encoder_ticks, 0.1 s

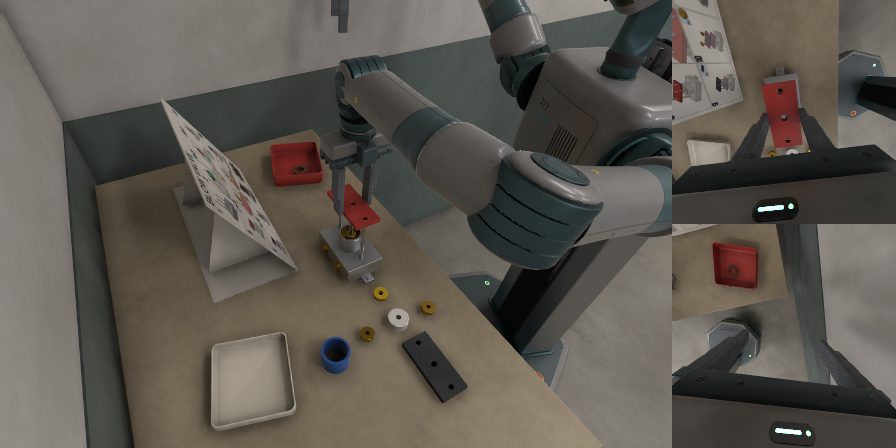R joints -18 131 26 87 128 -94 14, 522 -501 346, 0 0 -100, 0 -100 0, 128. L joints 110 24 -97 100 108 -88 5, 574 64 168, 0 0 -100, -94 -34 0, 56. Torso joints 630. Base. Camera 705 638 694, -12 -70 -71, -99 15 2
1848,3536,2339,3036,3509,978,2206,128,3300,2319,945,3189,3275,1046,2105,56,630,0,0,2048

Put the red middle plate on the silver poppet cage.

1848,3536,2339,3036,3509,978,2206,128,3279,2321,935,3203,3253,1064,2114,46,630,0,0,2048
